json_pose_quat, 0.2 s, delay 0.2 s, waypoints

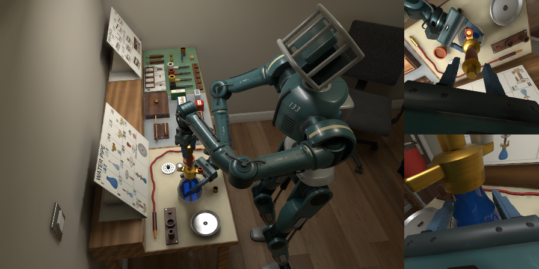R 507 32 94, 86 49 -17, 49 -87 1, 76. L 499 27 289, -1 1 -100, 63 78 0, 45. Base. Camera 563 926 1291, -9 -70 -71, -99 13 0
{"right": {"position": [0.507, 0.032, 0.094], "rotation": [0.162, -0.740, -0.198, -0.622], "gripper": 0.076}, "left": {"position": [0.499, 0.027, 0.289], "rotation": [0.004, -0.334, -0.943, -0.002], "gripper": 0.045}, "base": [0.000, 0.000, 0.000]}

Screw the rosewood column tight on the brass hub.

{"right": {"position": [0.506, 0.031, 0.086], "rotation": [0.164, -0.747, -0.199, -0.613], "gripper": 0.068}, "left": {"position": [0.500, 0.027, 0.287], "rotation": [0.004, -0.100, -0.995, -0.001]}}
